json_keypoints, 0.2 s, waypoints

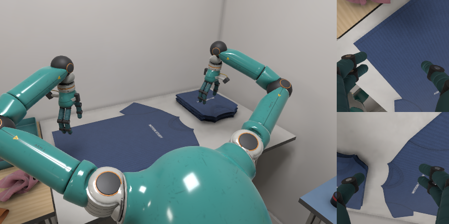R 483 -350 1048, 11 1 -99, -40 92 -3, 89, tips 0 -56 146, 12 50 147, -12 50 147. L 506 268 1032, 6 0 -100, 84 -54 5, 89, tips 0 56 146, 12 -50 147, -12 -50 147. Base. Camera -372 286 1531, 79 -39 -48, -43 -90 3
{"right": {"points": [469.6, -351.6, 1167.1, 504.4, -400.1, 1049.6, 460.9, -300.2, 1046.1], "thumb": [0.0, -56.2, 145.9], "index": [11.5, 50.0, 146.9], "middle": [-11.5, 50.0, 146.9]}, "left": {"points": [498.9, 267.7, 1151.9, 551.8, 238.2, 1034.9, 460.3, 297.2, 1029.4], "thumb": [0.0, 56.4, 145.8], "index": [11.5, -49.8, 146.7], "middle": [-11.5, -49.8, 146.7]}, "base": [0.0, 0.0, 0.000]}

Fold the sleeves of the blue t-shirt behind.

{"right": {"points": [473.7, -345.6, 1156.2, 509.7, -383.0, 1038.4, 461.7, -303.4, 1035.2], "thumb": [0.0, -49.2, 145.9], "index": [11.5, 39.0, 146.9], "middle": [-11.5, 39.0, 146.9]}, "left": {"points": [495.0, 275.9, 1142.0, 541.4, 253.7, 1024.3, 461.4, 297.7, 1020.0], "thumb": [0.0, 48.4, 145.8], "index": [11.5, -37.8, 146.7], "middle": [-11.5, -37.8, 146.7]}, "base": [-0.1, 0.0, 0.000]}
